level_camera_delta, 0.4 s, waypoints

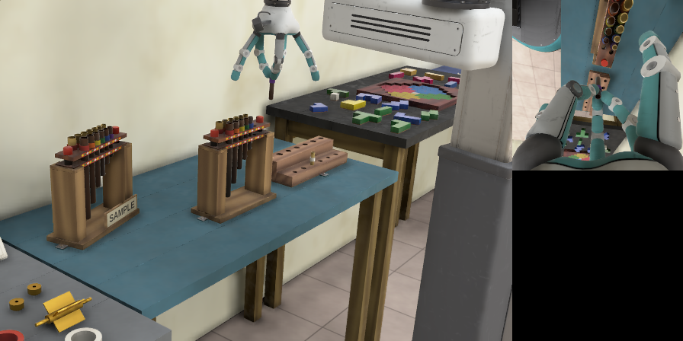R 54 314 1509, 0 100 1, -20 -1 98, 5, tips 0 -10 145, 90 -29 145, 7 9 146, -6 9 146, -90 -29 145. Base. Camera 1223, 2 34 94, 100 -5 0

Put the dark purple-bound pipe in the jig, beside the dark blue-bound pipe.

R466533459499500500495t500513492i501499500m493491494r507491494l500500500
